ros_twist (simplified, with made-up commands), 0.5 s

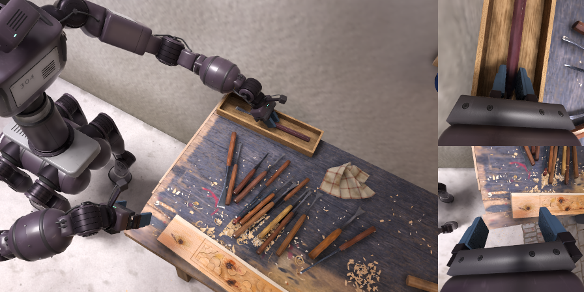R 691 -179 209, 25 63 -74, 95 0 32, 94. L 861 454 30, 65 1 -76, 2 -100 0, 20. Camera 1112 -437 1321, -25 45 -86, 86 51 2

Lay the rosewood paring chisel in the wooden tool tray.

right_twist: {linear: {x: 0.000, y: 0.000, z: 0.000}, angular: {x: 0.00, y: 0.00, z: 0.00}}
right_gripper: {position: 0.094}
left_twist: {linear: {x: 0.000, y: 0.000, z: 0.001}, angular: {x: 0.00, y: 0.00, z: 0.00}}
left_gripper: {position: 0.036}
